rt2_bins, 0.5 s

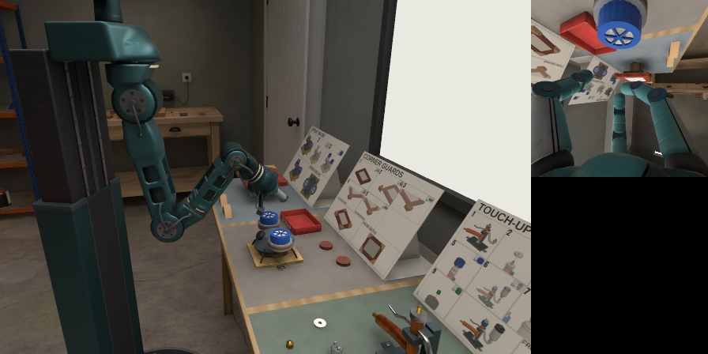R 381 217 188, 6 81 -59, -88 32 36, 34, tips 0 -52 153, 10 6 152, -10 6 153. Base. Camera 507 -848 609, -12 94 -33, 99 13 0

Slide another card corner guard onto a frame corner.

0 86 203 124 105 101 194 196 128 128 128 128 128 128 128 128 128 128 128 128
